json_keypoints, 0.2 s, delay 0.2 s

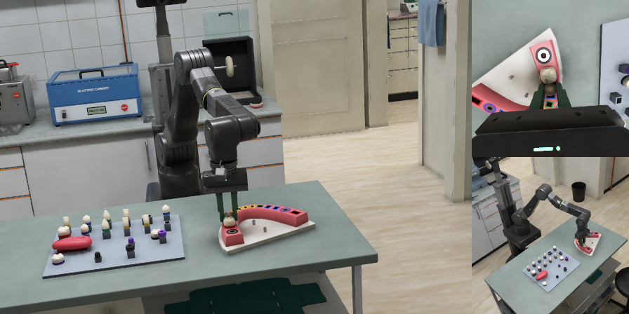R 690 128 938, 0 0 -100, -8 -100 0, 22. Base. Camera 2191 45 1567, -95 7 -30, 10 99 -8
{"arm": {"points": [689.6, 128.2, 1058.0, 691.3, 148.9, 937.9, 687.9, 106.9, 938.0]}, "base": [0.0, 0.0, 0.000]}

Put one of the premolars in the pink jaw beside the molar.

{"arm": {"points": [689.4, 128.4, 1055.0, 691.5, 154.2, 935.0, 687.4, 102.2, 935.1]}, "base": [0.2, 0.0, 0.000]}
